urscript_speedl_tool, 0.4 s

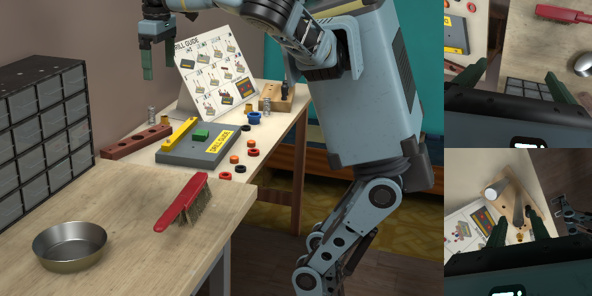R 270 570 2300, 0 100 0, 81 0 -59, 42. L -151 382 1358, 0 100 0, -35 0 -94, 110. Base. Camera 786, 0 40 92, 100 0 0

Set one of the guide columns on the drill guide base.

speedl(in_tool([0.000, 0.001, 0.053, 0.00, 0.00, 0.00]), a=5) # right
rq_move(158) # right
speedl(in_tool([0.000, 0.000, 0.000, 0.00, 0.00, 0.00]), a=5) # left
rq_move(0) # left
set_base([0.000, 0.000, 0.000])
